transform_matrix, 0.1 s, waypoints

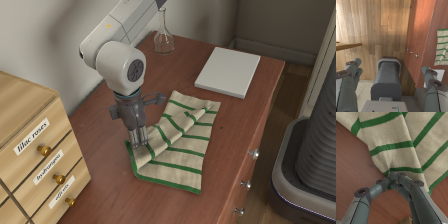R 647 -561 18, 0 0 -100, 64 77 0, 0, tips 0 -10 146, 12 3 147, -12 2 147. L 564 -35 358, 0 0 -100, 0 -100 0, 126, tips 0 75 145, 12 -74 147, -12 -74 147. Camera 1053 -234 634, -61 -35 -71, -45 89 -4
right matrix: -0.767 0.641 -0.002 0.647 0.641 0.767 0.002 -0.561 0.003 0.000 -1.000 0.018; gripper: 0.000; thumb: 0.000 -0.010 0.146; index: 0.012 0.003 0.147; middle: -0.012 0.002 0.147
left matrix: 1.000 0.002 -0.003 0.564 0.002 -1.000 0.002 -0.035 -0.003 -0.002 -1.000 0.358; gripper: 0.126; thumb: 0.000 0.075 0.145; index: 0.012 -0.074 0.147; middle: -0.012 -0.074 0.147

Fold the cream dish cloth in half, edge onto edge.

right matrix: -0.767 0.642 -0.005 0.646 0.642 0.767 0.001 -0.561 0.004 -0.003 -1.000 0.021; thumb: 0.000 0.003 0.141; index: 0.012 -0.005 0.143; middle: -0.012 -0.003 0.144
left matrix: 1.000 0.001 -0.002 0.564 0.001 -1.000 0.001 -0.035 -0.002 -0.001 -1.000 0.358
